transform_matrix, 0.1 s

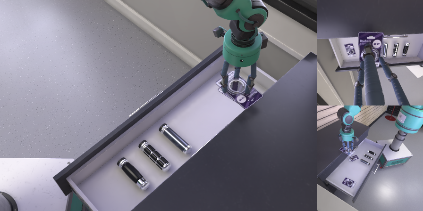R 858 298 309, 0 0 -100, -8 -100 0, 62. Camera 726 -460 1307, -8 56 -82, 100 5 -7
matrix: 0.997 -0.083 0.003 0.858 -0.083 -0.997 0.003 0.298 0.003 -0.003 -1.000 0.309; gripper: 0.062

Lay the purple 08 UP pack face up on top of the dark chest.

matrix: 0.996 -0.084 0.001 0.885 -0.084 -0.996 -0.002 0.253 0.001 0.002 -1.000 0.319; gripper: 0.059
